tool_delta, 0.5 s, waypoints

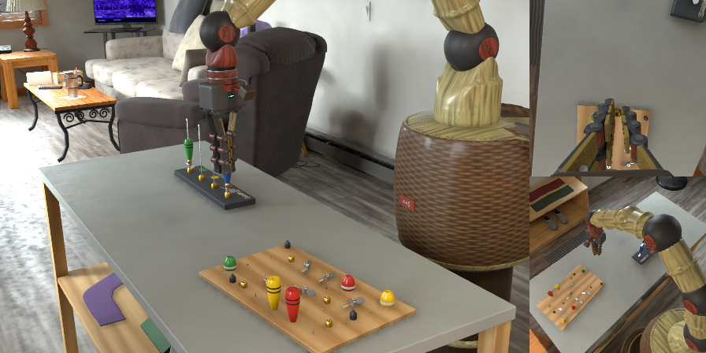R -93 427 1387, 0 100 -1, 73 0 69, 9. Base. Camera 628, -1 31 95, 100 3 0

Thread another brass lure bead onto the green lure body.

R608561479500501496491 B501500500
